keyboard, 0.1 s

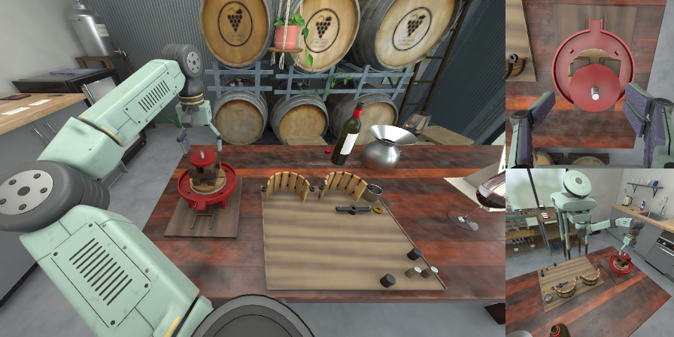R -166 309 475, 1 100 0, -100 1 -1, 97. Base. Head 0 40. Camera 554, 0 64 77, 100 0 0

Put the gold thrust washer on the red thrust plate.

> d24 r4 s3 q5
